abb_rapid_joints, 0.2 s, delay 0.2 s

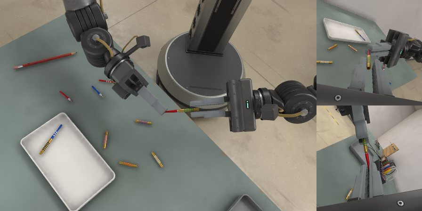R joints 82 70 -97 99 9 19 -163, 643 -326 124, 66 75 -7, 34 -22 92, 3. L joints 76 -14 -41 38 -57 7 58, 644 -250 140, 6 -97 -25, -92 -15 35, 13. Torso joints 571. Camera 875 -381 636, -42 9 -90, -4 99 11
T_ROB_R: MoveAbsJ [81.6,69.5,-97.4,98.7,8.7,19.4,-163.5], vmax, fine, tool0;
T_ROB_R: g_MoveTo 3.3;
T_ROB_L: MoveAbsJ [76.5,-13.9,-41.5,38.4,-57.1,6.9,57.7], vmax, fine, tool0;
T_ROB_L: g_MoveTo 12.6;
Set_torso [570.8];

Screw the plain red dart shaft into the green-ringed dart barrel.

T_ROB_R: MoveAbsJ [81.7,69.5,-97.4,98.7,8.5,19.4,-163.5], vmax, fine, tool0;
T_ROB_R: g_MoveTo 0.3;
T_ROB_L: MoveAbsJ [76.5,-13.9,-41.6,38.3,-56.9,7.2,57.5], vmax, fine, tool0;
T_ROB_L: g_MoveTo 1.2;
